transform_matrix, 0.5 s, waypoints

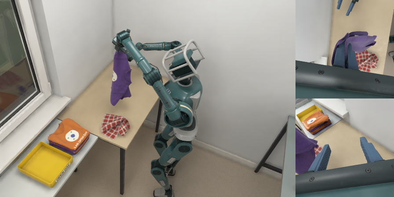R 535 -364 323, 70 57 -43, 64 -77 0, 66. L 476 -129 605, 18 -51 -84, -83 38 -41, 3. Base. Camera 191 1342 1649, 3 -71 -70, -99 -12 7
right matrix: 0.329 0.635 0.699 0.535 0.276 -0.772 0.572 -0.364 0.903 0.005 -0.430 0.323; gripper: 0.066
left matrix: -0.527 -0.830 0.184 0.476 -0.771 0.376 -0.514 -0.129 0.358 -0.412 -0.838 0.605; gripper: 0.003
base: 0.000 0.000 0.000

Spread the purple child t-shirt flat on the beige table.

right matrix: 0.274 0.709 0.649 0.538 0.282 -0.705 0.651 -0.364 0.919 0.005 -0.394 0.325
left matrix: -0.244 -0.954 0.176 0.479 -0.813 0.103 -0.573 -0.133 0.528 -0.283 -0.801 0.606; gripper: 0.005
